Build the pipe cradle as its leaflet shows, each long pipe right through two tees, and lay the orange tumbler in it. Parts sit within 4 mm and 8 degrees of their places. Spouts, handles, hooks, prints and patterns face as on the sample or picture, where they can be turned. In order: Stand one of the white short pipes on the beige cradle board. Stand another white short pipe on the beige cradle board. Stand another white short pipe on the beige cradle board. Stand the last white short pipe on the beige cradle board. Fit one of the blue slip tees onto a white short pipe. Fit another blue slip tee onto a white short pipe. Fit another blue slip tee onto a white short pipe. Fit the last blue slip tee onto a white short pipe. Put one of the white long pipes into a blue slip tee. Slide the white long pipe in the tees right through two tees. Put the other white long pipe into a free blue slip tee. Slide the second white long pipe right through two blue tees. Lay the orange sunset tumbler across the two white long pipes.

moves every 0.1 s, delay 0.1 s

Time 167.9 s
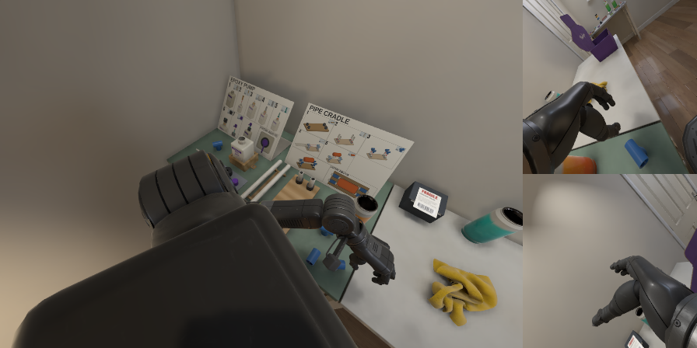C551 R631522246522500598596485478096t515488623i521606624m504606625r487607622l472604602e594601183 L570637277515599491416517551035t515478624i524428626m506428625r490460566l479461559e475625314 E561551

B494537549
B493543557
B491548565
B490552571
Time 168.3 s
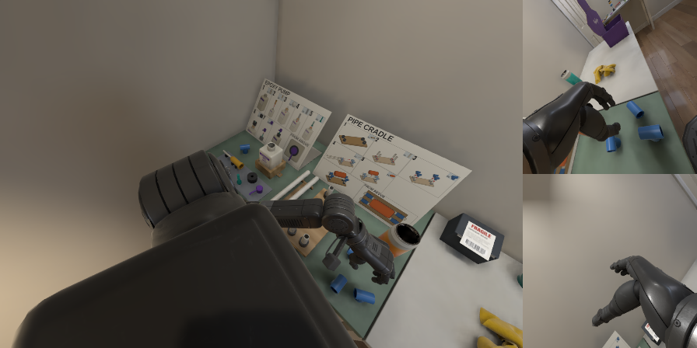C551 R631522246522500598596485478096t515488623i521606624m504606625r487607622l472604602e594601182 L571637277515599491416517551035t515478624i524428626m506428625r490460566l479461559e476625314 E561551

B489555576
B488557578
B488560582
B488561582
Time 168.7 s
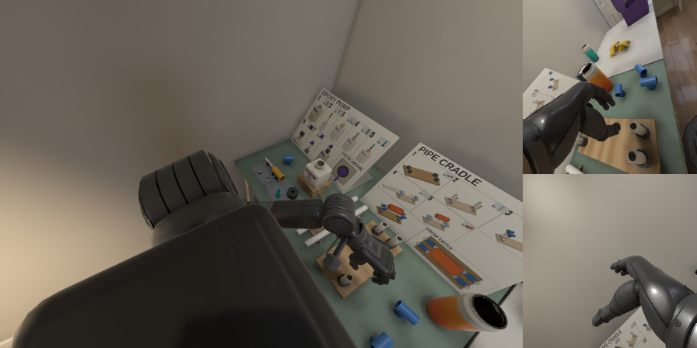C551 R631522245522500598596485478096t515488623i521606624m504606625r487607622l472604602e594601181 L571637276515598491416517551035t515478624i524428626m506428625r490460566l479461559e476625313 E561551

B488562583
B488560582
B488557578
B489555575
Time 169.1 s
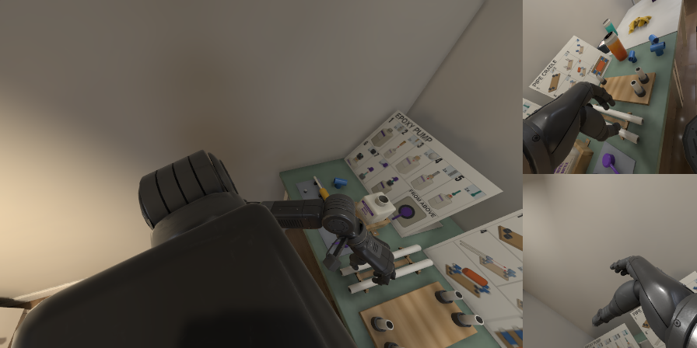C551 R631522245522500597596485478096t515488623i521606624m504606625r487607622l472604602e594601181 L571637276515598491416517551035t515478624i524428626m506428625r490460566l479461559e476625312 E561551

B490552571
B491548566
B492542557
B494536549
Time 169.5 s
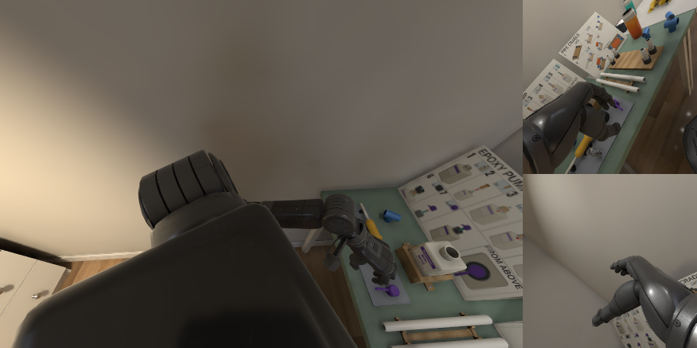C551 R631521245522500597596485478096t515488623i521606624m504606625r487607622l472604602e595601177 L571637276515598491416518551035t515478624i524428626m506428625r490460566l479461559e480625311 E561551

B495530541
B496524533
B498517523
B499510513
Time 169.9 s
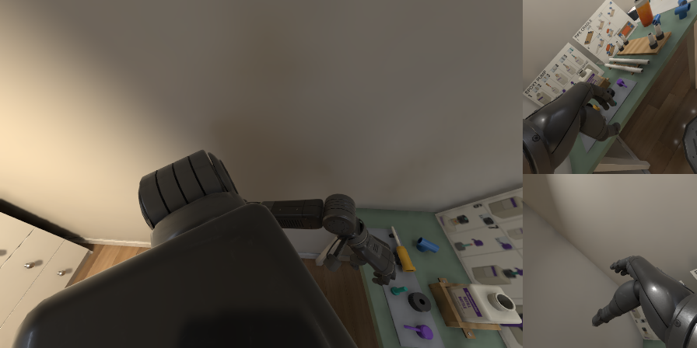C551 R631521245522500597596485478096t515488623i521606624m504606625r487607622l472604602e595601181 L571637276515598491416518551035t515478624i524428626m506428625r490460566l479461559e477625312 E561551

hold
hold
hold
hold
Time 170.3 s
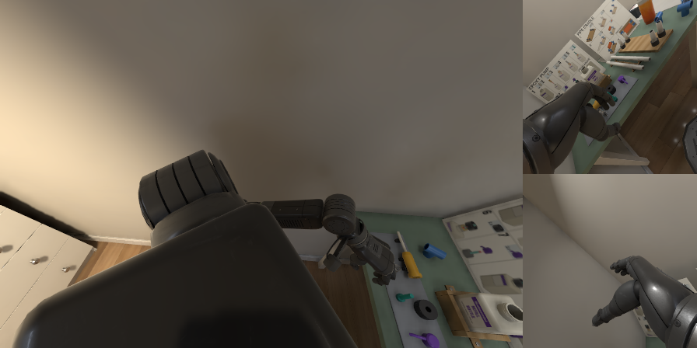C551 R631522245522500597596485478096t515488623i521606624m504606625r487607622l472604602e594601182 L571637276515598491416517551035t515478624i524428626m506428625r490460566l479461559e477625313 E561551

hold
hold
E496499
E482498
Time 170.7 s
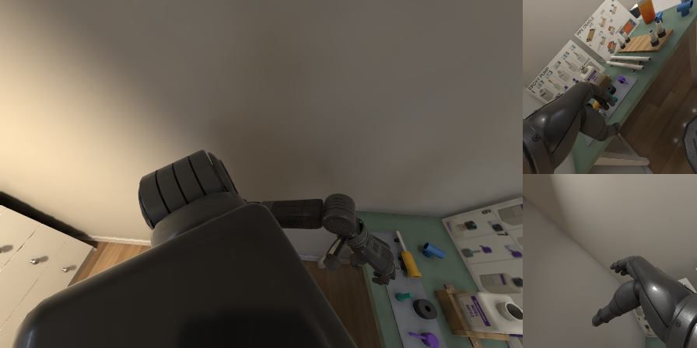C551 R631521246522500598596485478096t515488623i521606624m504606625r487607622l472604602e595601182 L571637277515598491416517551035t515478624i524428626m506428625r490460566l479461559e477625313 E561551

E459497
E431495
E404493
E379492
